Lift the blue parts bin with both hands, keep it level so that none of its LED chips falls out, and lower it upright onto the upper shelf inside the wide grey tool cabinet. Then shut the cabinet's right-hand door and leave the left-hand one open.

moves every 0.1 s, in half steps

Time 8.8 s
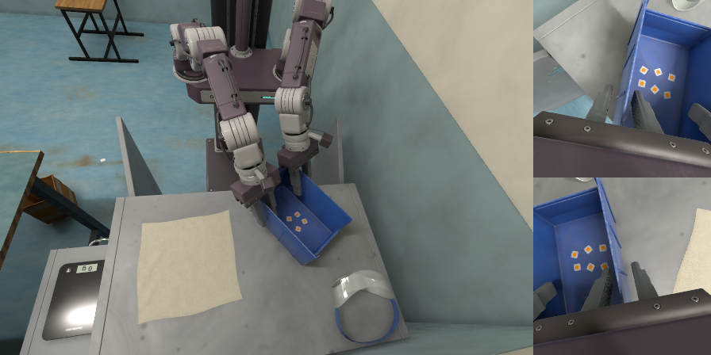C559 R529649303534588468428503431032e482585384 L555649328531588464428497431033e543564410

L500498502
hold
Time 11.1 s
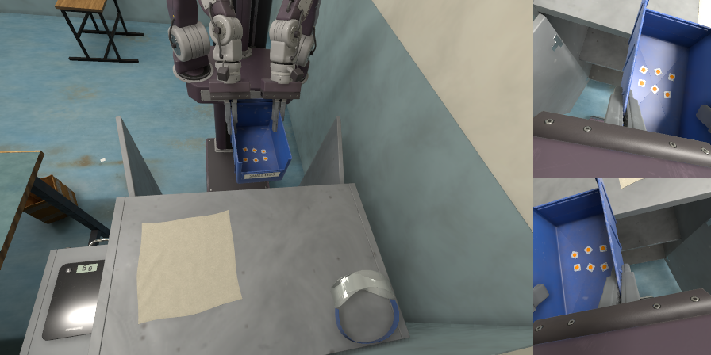C559 R499642371510588453402502482003e458547442 L534642377506588454402498482003e550547457

R489500528 L491500520
hold
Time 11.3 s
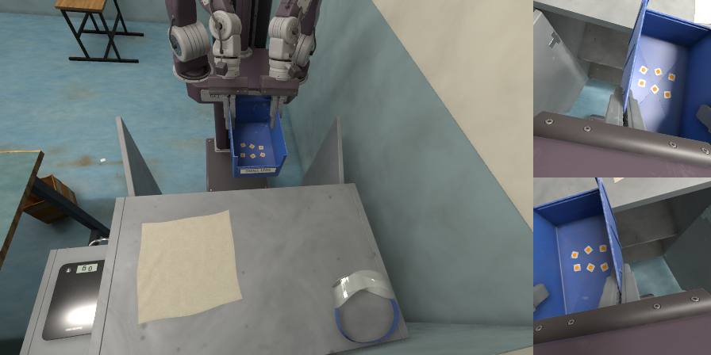C559 R497643374509588453401502484003e456547445 L533643380505588454401497485003e551547459

hold
L502498498498500500500
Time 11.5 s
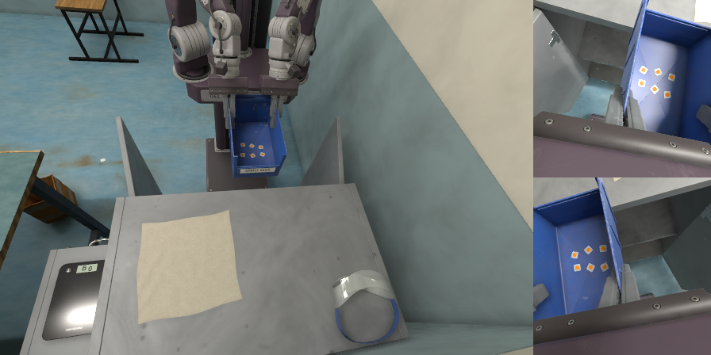C559 R497643374509588454401502485003e456547445 L533643380505589454401497485003e551547459

hold
hold
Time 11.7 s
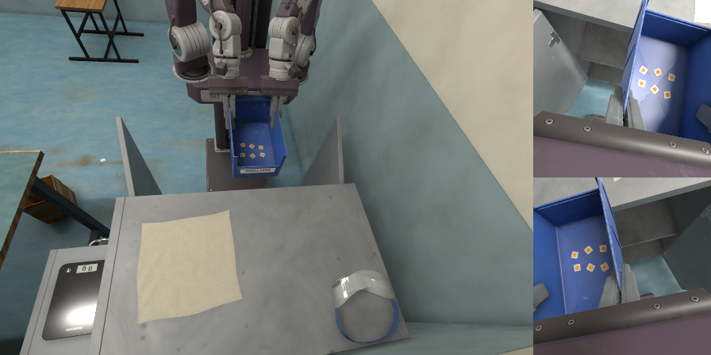C559 R497643374509588454401502485003e456547445 L533643380505588454401497485003e551547459

R500500500 L500498500
R500506500 L500504500
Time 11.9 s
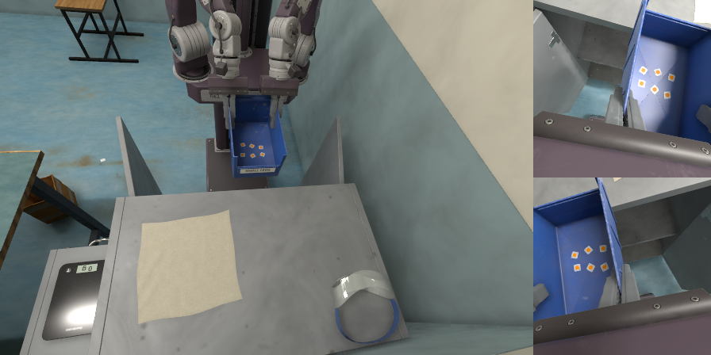C559 R497643374509588454401502485003e456547445 L533643380505588454401497485003e551547459

R500512500e500514500 L500512500e500514502
R500520500e498524502 L500518500e503524504
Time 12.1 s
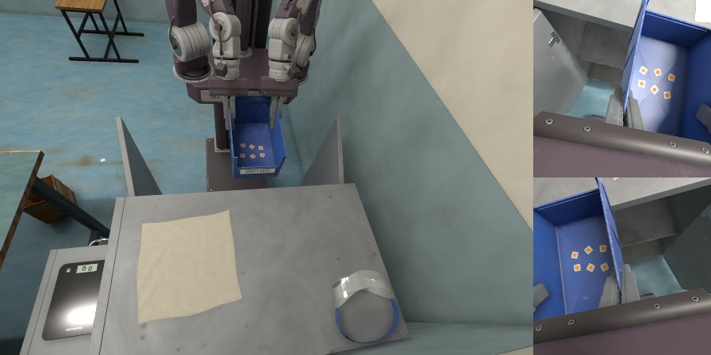C559 R497644374509588454401502485003e456548444 L533644380505588453401497485003e551548459

R500526500e496532503 L500524500e503532506
R500530500e498534502 L500530500e501534504
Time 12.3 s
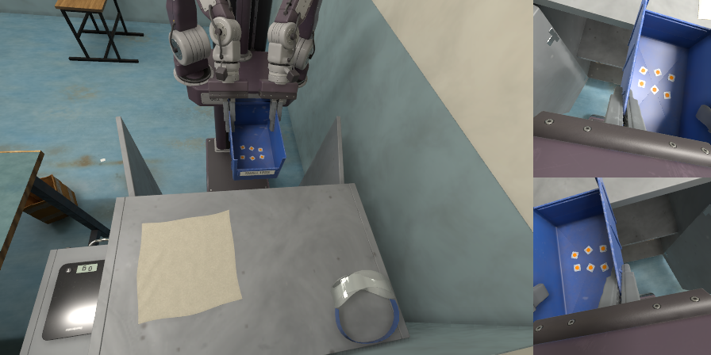C559 R497647374509588454401502485003e456551444 L533647380505588454401498485003e551551459

R500538500e500540500 L500536500e500540502
R500544500e502542500 L500542500e500542500
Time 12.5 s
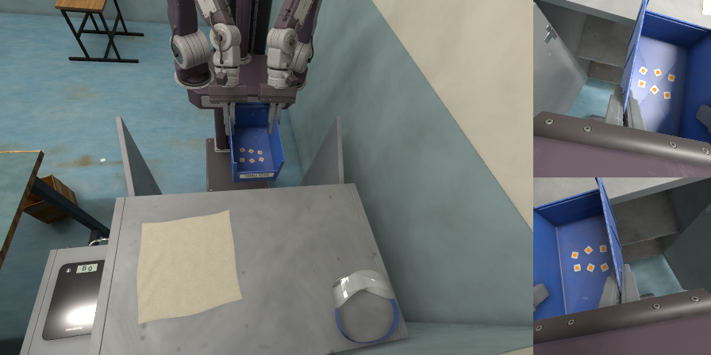C559 R497651374509588454401502484003e456555444 L533651380505588453401498485003e551555459

R500550500e504542497 L500548500e497542496
R500550500e503542495 L500550500e497542496
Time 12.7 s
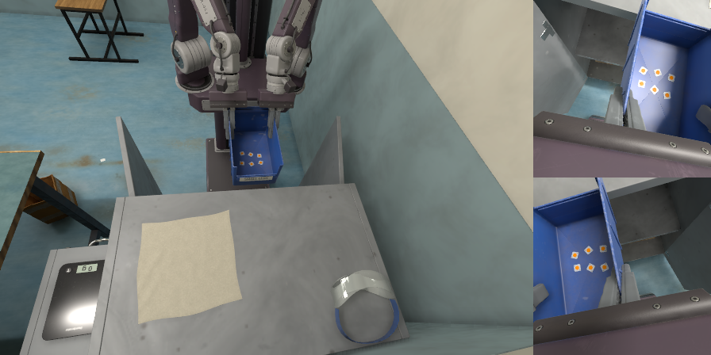C559 R497655374509588454401502485003e456559444 L533655380505588453401498485003e551559459

R500546500e502542498 L500546500e500542498
R500540500e500542500 L500540500e500542502
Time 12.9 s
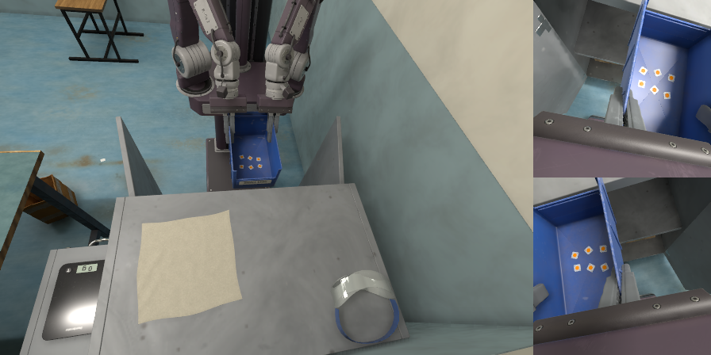C559 R497661374509588454401502485003e457564444 L533661380505588453401498485003e550564458

R500538500e498542502 L500538500e501542504
R500538500e498542502 L500538500e501542504
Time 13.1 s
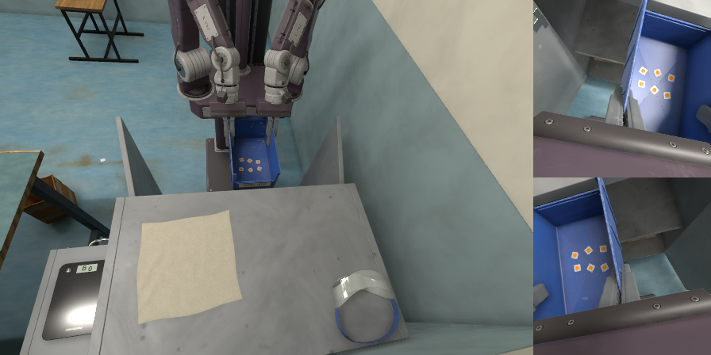C559 R497666374509588454401502485003e457568444 L533666380505588453401498485003e550568458

R500540500e498542502 L500540500e500542502
R500538500e498542502 L500538500e501542504
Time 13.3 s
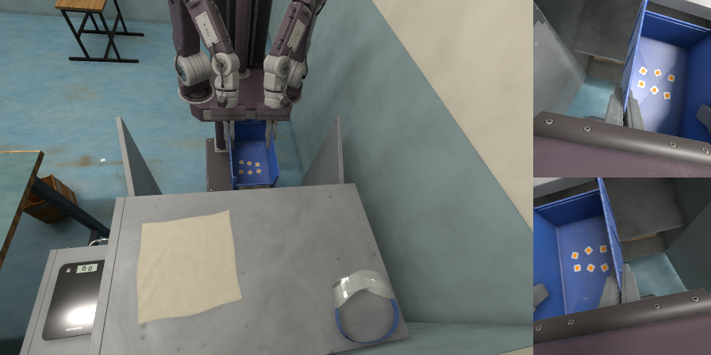C559 R497671374509588454401502485003e457573444 L533671380505588453401497485003e550573458

R500540500e498542502 L500540500e500542502
R500540500e498542502 L500538500e501542504
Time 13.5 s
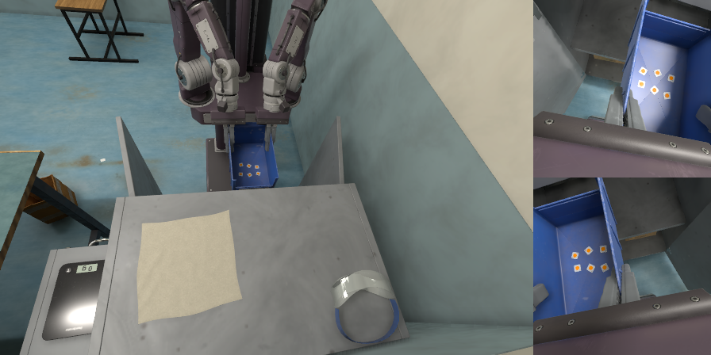C559 R497674374509588454401502485003e456577444 L533674380505588453401497485003e550577458

R500542500e500542500 L500540500e500542502
R500540500e498542500 L500540500e500542502
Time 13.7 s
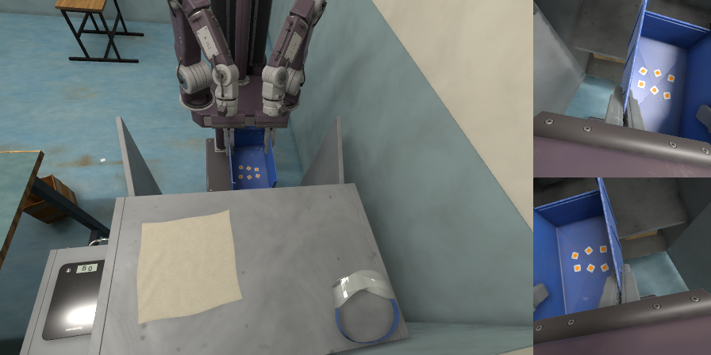C559 R497680374509588454401502485003e456582444 L533680380505588453401498485003e550582458

R500538500e498542502 L500538500e501542504
R500538500e498542502 L500536500e503542504
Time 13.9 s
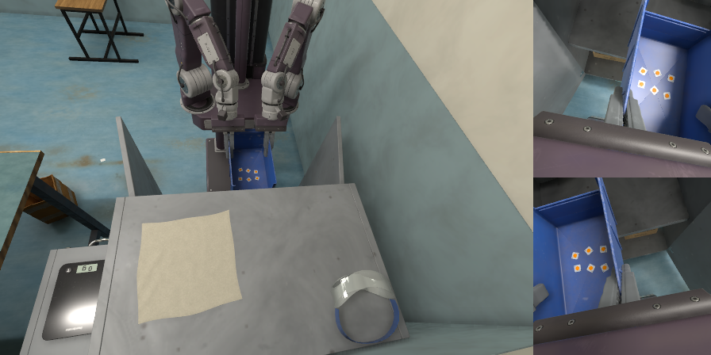C559 R497684374509588454401502485003e456586444 L533684380505588453401498485003e550586458

R500542500e500542500 L500540500e500542502
R500542500e500542500 L500542500e500542502
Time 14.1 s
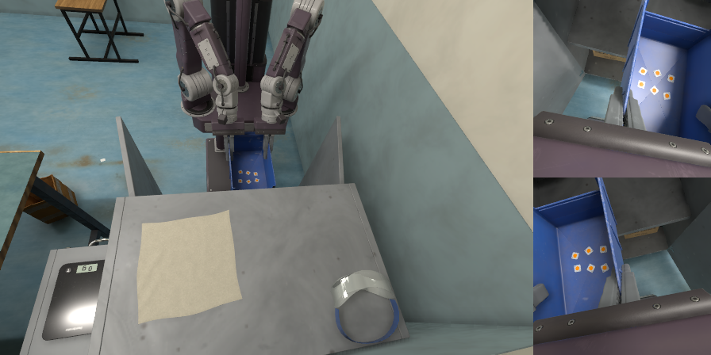C559 R497688374509588454401502485003e457590444 L533688380505588453401498485003e550590458

R500540500e498542502 L500540500e500542502
R500538500e498542502 L500538500e501542504
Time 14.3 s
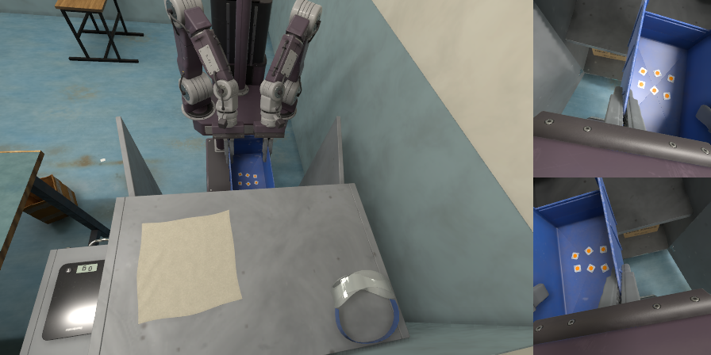C559 R497693374509588454401502485003e457595444 L533693380505588453401498485003e550595458

R500538500e498542502 L500536500e501542504
R500538500e498542502 L500536500e501542504
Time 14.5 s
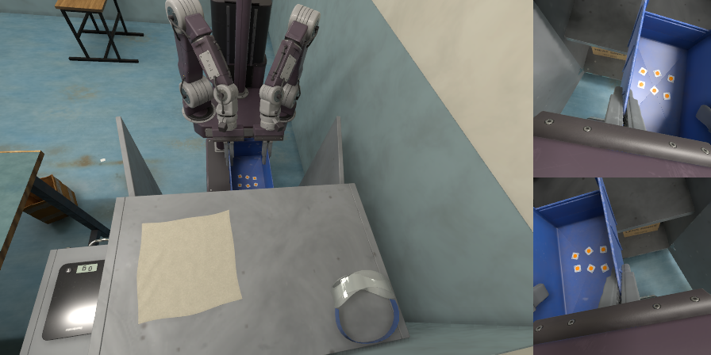C559 R497697374509588454401502485003e456599444 L533697380505588454401498485003e550599458

R500540500e500542500 L500540500e500542502
R500540500e500542500 L500540500e500542502
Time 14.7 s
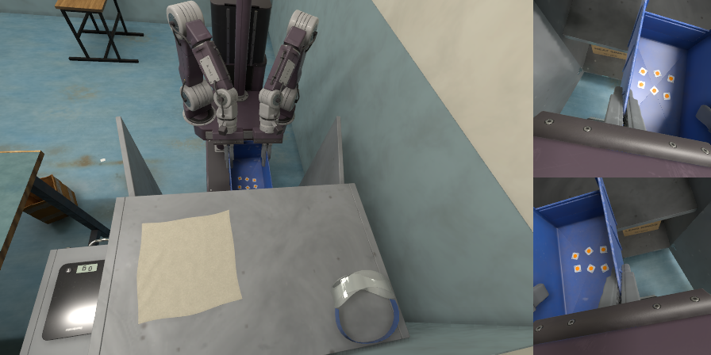C559 R497702374509588454401502485003e456604444 L533702380505588453401498485003e550604458

R500538500e498542502 L500538498e500542502
R500540500e498542500 L500540498e500542502
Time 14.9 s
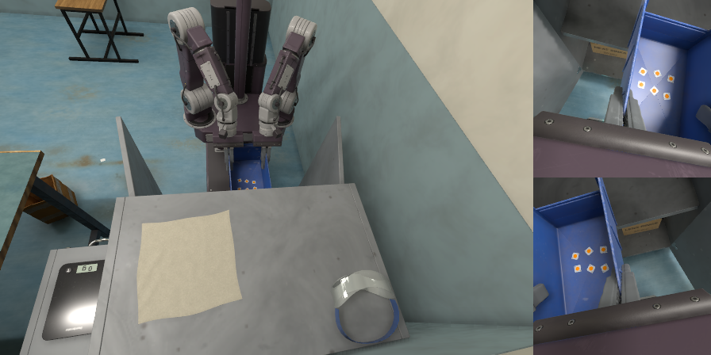C559 R497705374509588454401502485003e456608444 L533705380505588453401498485003e550608458

R500542500e500542500 L500542500e500542500
R500540500e498542502 L500538500e500542502
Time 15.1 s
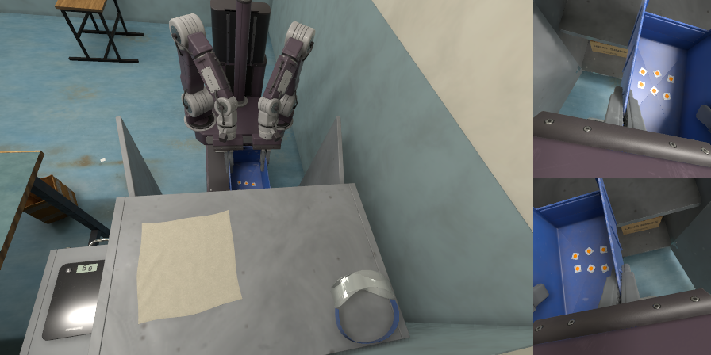C559 R497711374509588454401502485003e457613444 L533711380505588453401497485003e550613458

R500538500e498542502 L500536500e501542504
R500538500e498542502 L500538500e501542504
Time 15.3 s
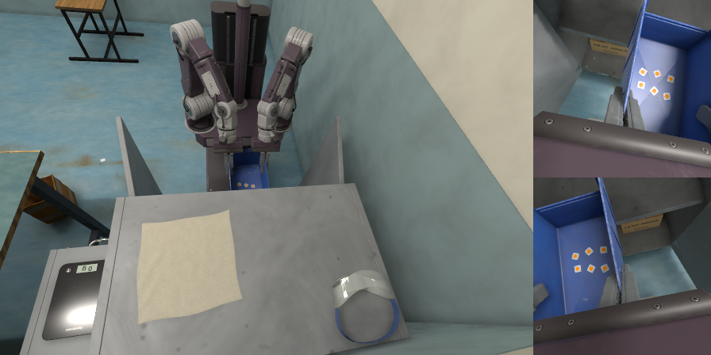C559 R497714374509588454401502485003e456617444 L533714380505588453401498485003e550617458

R500542500e500542500 L500542500e500542502
R500540500e500542500 L500540500e500542502
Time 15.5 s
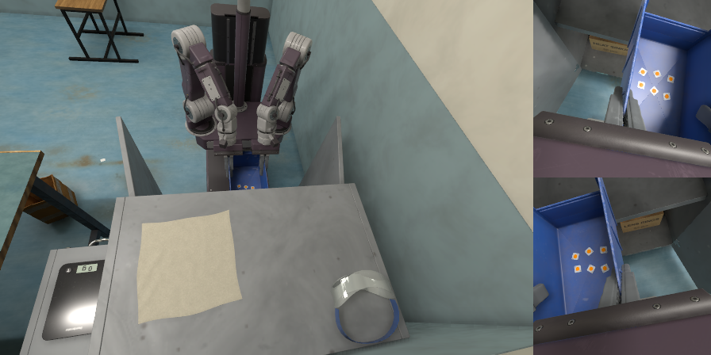C559 R497719374509588454401502485003e456622444 L533719380505588453401498485003e550622458

R500540500e498542502 L500538500e500542502
R500538500e498542502 L500536500e501542504
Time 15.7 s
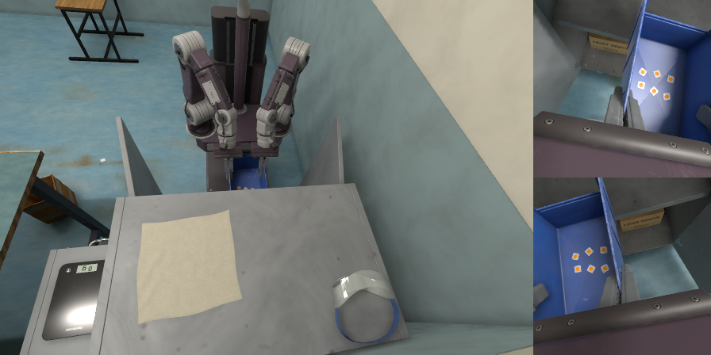C559 R497724374509588454401502485003e456626444 L533724380505588453401498485003e550626458

R500540500e498542502 L500538500e500542502
R500540500e500542500 L500540500e500542502
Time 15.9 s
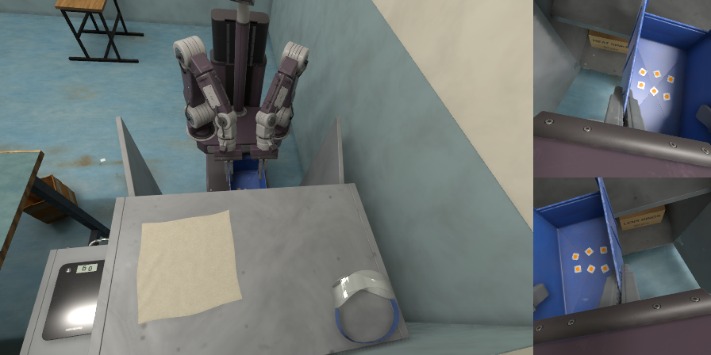C559 R497728374509588454401502485003e456630444 L533728380505588453401498485003e551630458

R500540500e500542500 L500540500e500542502
R500538500e498542502 L500536500e501542504
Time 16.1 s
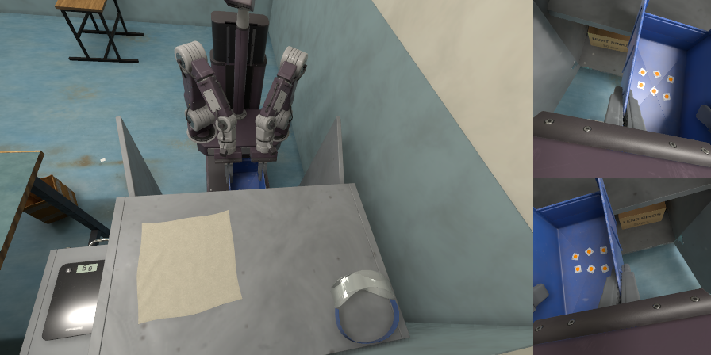C559 R497732374509588454401502485003e456635444 L533732380505588453401498485003e551635458

R500532500e495542505 L500532500e503542508
R500524500e493540507 L500524498e504540510
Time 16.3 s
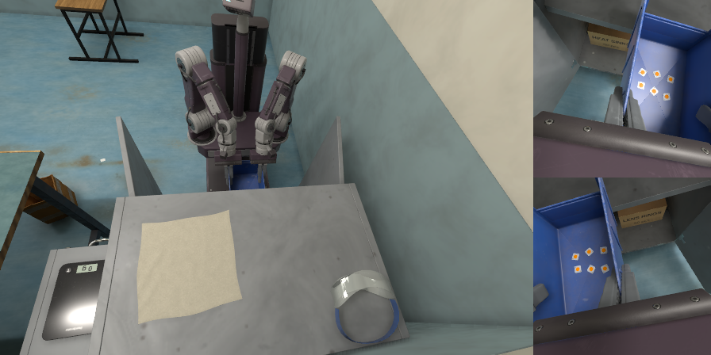C559 R497736374509588454401502485003e456639444 L533736380505588453401498485003e551639459

R500518500e495528505 L500516500e503528508
R500510500e498514502 L500510500e500514502
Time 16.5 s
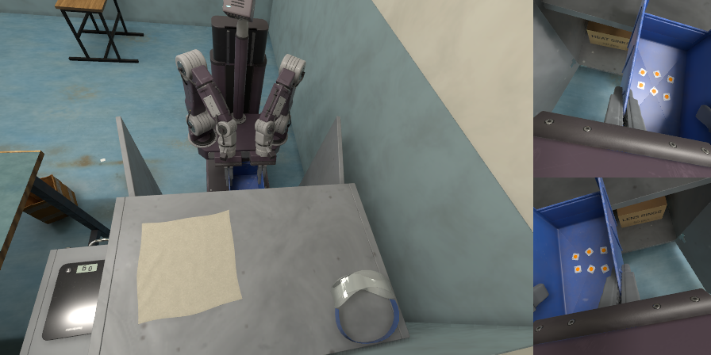C559 R497738374509588454401502485003e456643445 L533738380505588453401498485003e551643460

R500504500e500504500 Le500504500
hold
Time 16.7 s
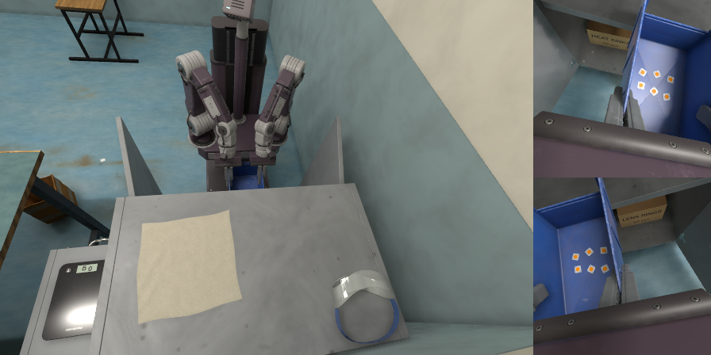C559 R497739374509588454401502485003e456643445 L533739380505588453401498485003e551643460

R500500500
hold
hold
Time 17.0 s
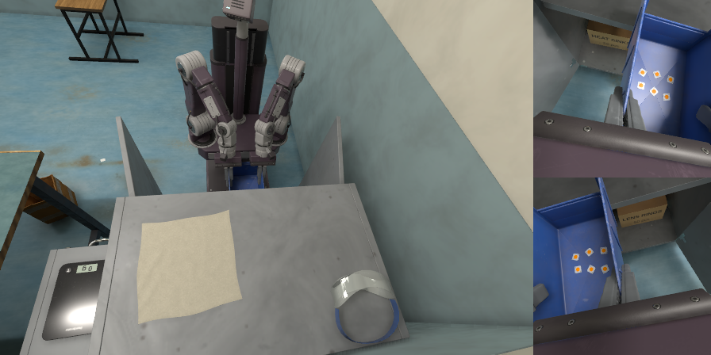C559 R497739374509588454401502485003e456643445 L533739380505588453401498485003e551643459

R503504479 L503504479
R507510454 L507510454
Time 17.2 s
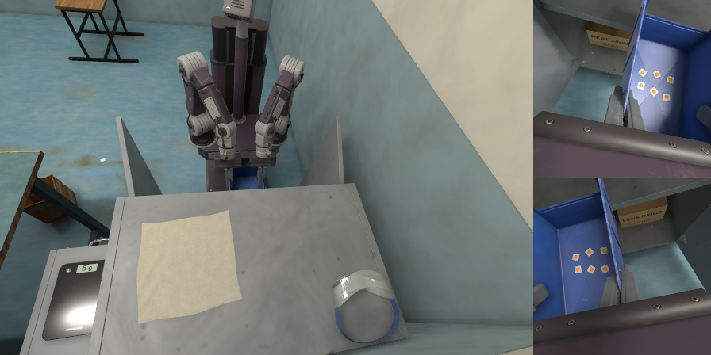C559 R498740372509588454401502485003e457643443 L533740377505588454401498485003e550643458

R510518427 L510516427
R513520411 L513520411
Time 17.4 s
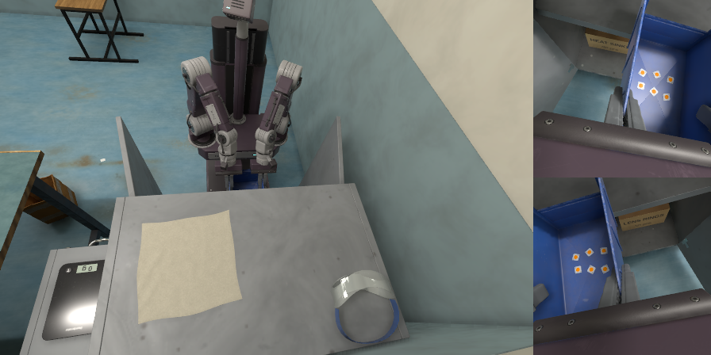C559 R499742364509588454401502485003e461643438 L534742369505589454401498485003e548643451

R515524398 L515522398
R517524394 L517524394
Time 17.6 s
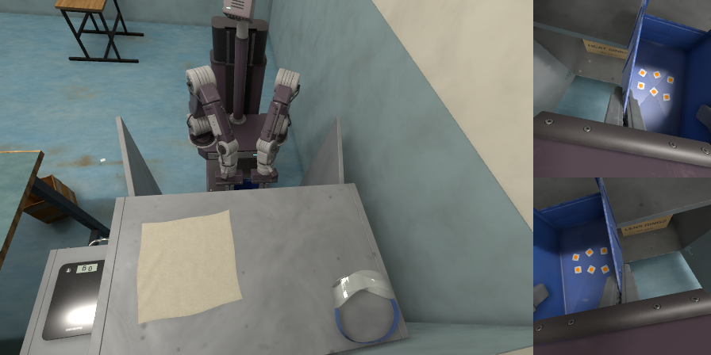C559 R501745353509589455401502485003e466645429 L536745358505589454401498485003e546645441

R516522390 L516522390
R516518388 L516518388
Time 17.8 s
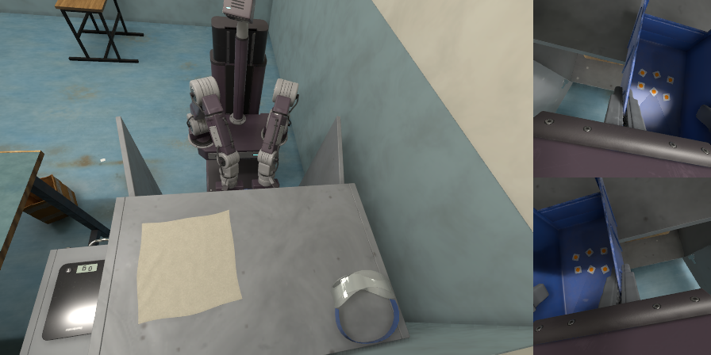C559 R502747344509589455401502485003e471648419 L537747350505589454401498485003e544648431

R516514388 L516514388
R516510390 L516510390
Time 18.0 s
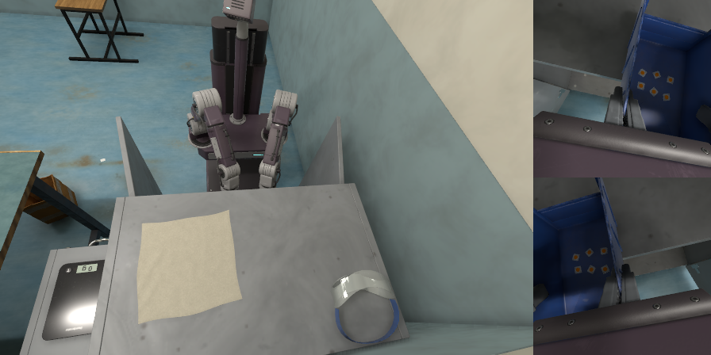C559 R504750330509589455401502485003e474653410 L539750335505589455401498485003e544653421

R515504396 L517504396
R514500404 L514500404
